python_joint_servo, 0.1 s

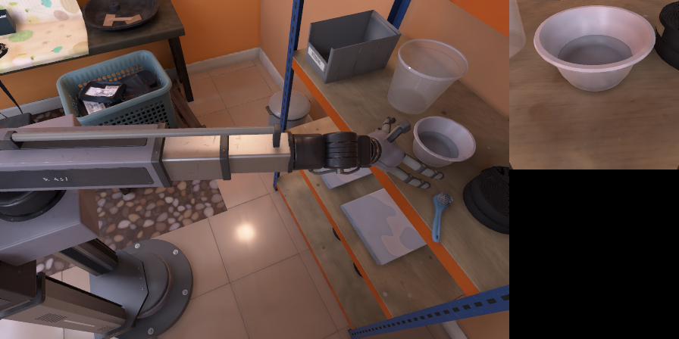R joints 20 100 100 34 -30 52, 912 -245 48, 91 -4 -41, -4 -100 0, 126, tips 18 -89 137, 18 89 137, -18 89 137, -18 -89 137. Torso joints 766. Camera 398 -491 601, 21 51 -83, 92 -38 0
arm.servo_j([0.353, 0.100, 0.100, 0.596, -0.518, 0.908])
arm.gripper.move(0.126)
arm.move_thumb(0.018, -0.089, 0.137)
arm.move_index(0.018, 0.089, 0.137)
arm.move_middle(-0.018, 0.089, 0.137)
arm.move_ring(-0.018, -0.089, 0.137)
torso.move(0.766)

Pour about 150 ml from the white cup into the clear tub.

arm.servo_j([0.353, 0.100, 0.100, 0.604, -0.514, 0.901])
torso.move(0.760)
